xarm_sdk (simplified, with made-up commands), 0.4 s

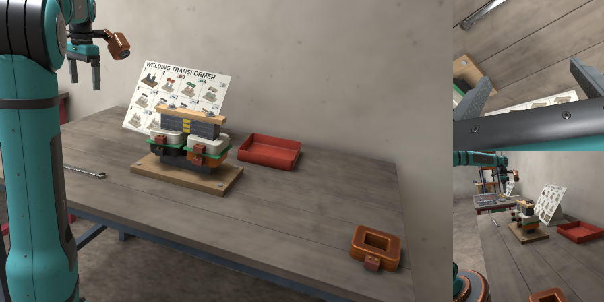R 514 421 246, 0 0 -100, 10 99 0, 110. Camera -224 -523 520, 81 44 -39, 51 -86 8
arm.set_servo_cartesian([514.5, 420.8, 246.1, -179.9, -0.1, 174.2])
arm.set_gripper_position(850)

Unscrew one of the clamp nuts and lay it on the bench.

arm.set_servo_cartesian([539.7, 323.4, 254.4, -179.8, 0.2, 136.9])
arm.set_gripper_position(246)
